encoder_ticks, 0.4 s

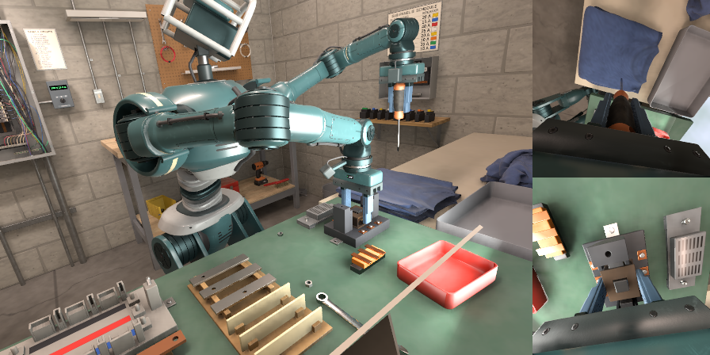R joints 97 -1 -106 86 -81 75 12, 407 79 47, 0 -1 -100, -95 31 0, 50. L joints 138 62 -121 95 112 -101 104, 431 371 267, 0 0 -100, 97 -24 0, 33. Torso joints 374. Base. Camera 643 -582 401, -58 75 -33, 81 58 -10
3152,2040,841,3023,1121,2901,2185,50,3620,2754,666,3123,3322,901,3235,33,374,0,0,2048

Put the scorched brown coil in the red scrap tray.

3169,2044,856,3028,1136,2918,2184,40,3621,2755,666,3124,3322,900,3235,0,374,0,0,2048
